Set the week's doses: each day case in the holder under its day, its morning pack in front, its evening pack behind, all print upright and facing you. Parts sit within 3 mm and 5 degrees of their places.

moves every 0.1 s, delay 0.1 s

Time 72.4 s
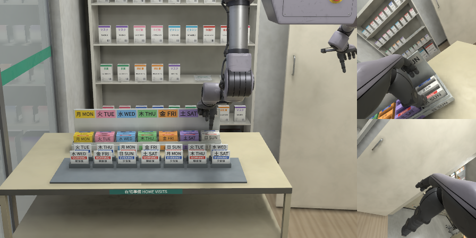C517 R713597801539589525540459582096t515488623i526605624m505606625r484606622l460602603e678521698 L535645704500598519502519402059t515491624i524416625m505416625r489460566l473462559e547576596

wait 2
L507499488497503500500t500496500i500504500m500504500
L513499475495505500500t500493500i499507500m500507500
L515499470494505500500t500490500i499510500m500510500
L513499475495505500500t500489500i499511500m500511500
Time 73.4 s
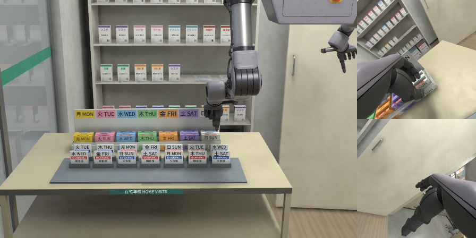C517 R713597801539589525540459582096t515488623i526605624m505606625r484606622l460602603e678521698 L541644692500599511494511401025t515474624i522433625m505432625r489460566l473462559e552573587

Li500501500m500502500
Lt499500500i500501500m500501500 B494503500
Lt500499500m500501500 B483509500
Lt500495499i500503500m500503499 B470515500
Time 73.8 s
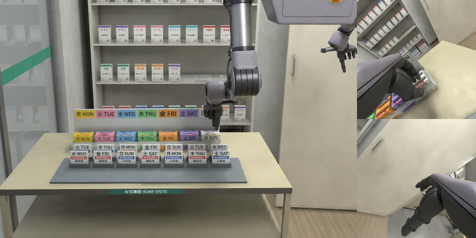C517 R713597800539589525540459582096t515488623i526605624m505606625r484606622l460602603e678521697 L540644691500599511494511401022t515472624i522435625m505435625r489460566l473462559e551573587

Lt500499500i500501500m500501500 B458520501
Lt500499500 B451523501
Li500499500 B446526500
B446527500
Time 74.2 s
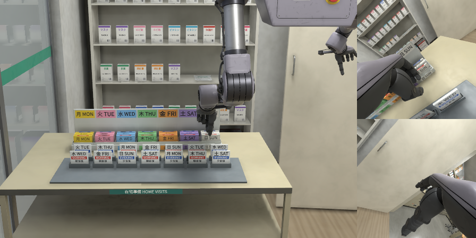C517 R705597784539589525540459582096t515488623i526605624m505606625r484606622l460602603e670521681 L532644675500599511495511401018t515470624i522437625m505436625r489460566l473462559e543573570

B448526500
B454522500
B463518500
B475512500
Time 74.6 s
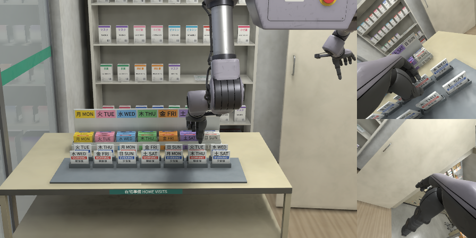C517 R693598759539589525540459582096t515488623i526605624m505606625r484606622l460602603e659521659 L520644650500599511495511401018t515470624i522436625m505436625r489460566l473462559e532573548

B488506500
hold
hold
hold
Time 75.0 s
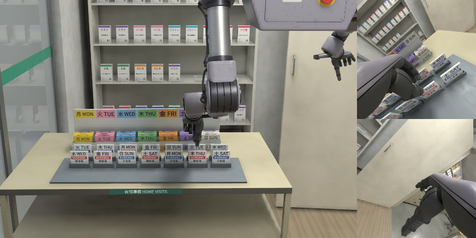C517 R691597755539589526540459582096t515488623i526605624m505606625r484606622l460602603e656521652 L518644646500599511495511401018t515470624i522436625m505436625r489460566l473462559e529573541

hold
hold
L501513501i500501500m500501500
L501526502499500500500t500496500i500504500m500504500
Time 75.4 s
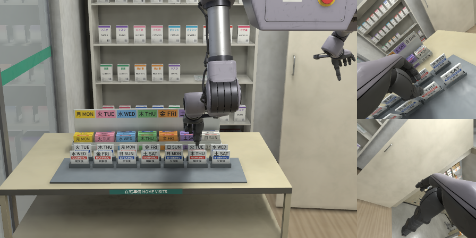C517 R691597755539589525540459582096t515488623i526605624m505606625r484606622l460602603e656521652 L518645646500599511495511401018t515470624i522436625m505436625r489460566l473462559e529573542

L501529502t500495500i500505500m500505500
L500525500t500495500i500505500m500505500
L500516499t500496500i499505500m500505500
Lt500496500i499505500m500505500
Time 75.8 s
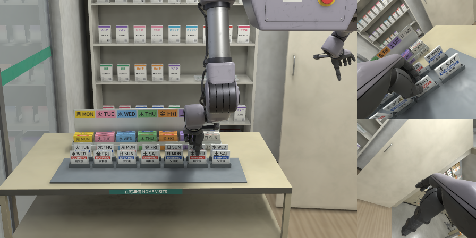C517 R691597755539589525540459582096t515488623i526605624m505606625r484606622l460602603e656521652 L519656646501599510495510401008t515465624i521441625m505442626r489460566l473462559e529575546

Lt500496500i499506500m500506500
L500499500t500495500i499506500m500505500
L500491500t500497499i500502499m500502499
L499482501t501491496i500504497m500503497r500499498l500500499
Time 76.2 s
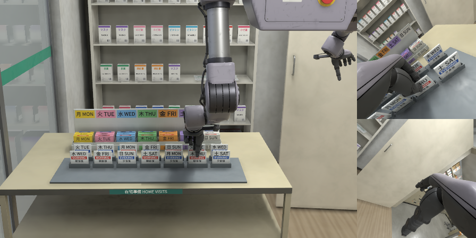C517 R691597755539589525540459582096t515488623i526605624m505606625r484606622l460602603e656521652 L519656646500599510495510401001t515463625i521446627m505447626r489460566l473462559e529575547

L492472507t502485494i500505496m500505496r500500497l500500497
L484467515500499500500i500506497r500500497
L474468524i499507497m500506497r500500497l500500498
L469474529r500500497l500500498
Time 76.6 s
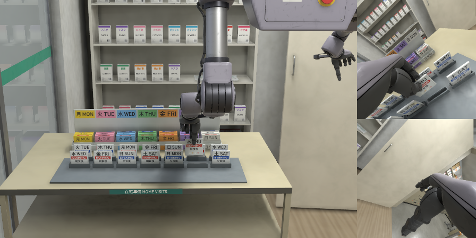C517 R691597755539589525540459582096t515488623i526605624m505606625r484606622l460602603e656521652 L514644651500599510496510401000t515461624i521445625m505447625r489460563l473462556e526575545

L465480533r500500497l500500498
L464486535500499500500r500499497l500500498
L465492535
L464496537500499500500r500499498l500499498
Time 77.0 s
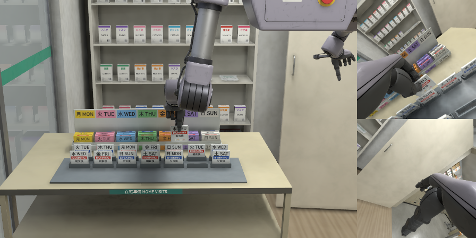C517 R691597755539589525540459582096t515488623i526605624m505606625r484606622l460602603e656521652 L499636665500599510496510401000t515461624i521446625m505447625r488459559l473462554e511576556

L464499537500499500500
L464501538r500499498l500499498
L464502538500499501500
L465504537
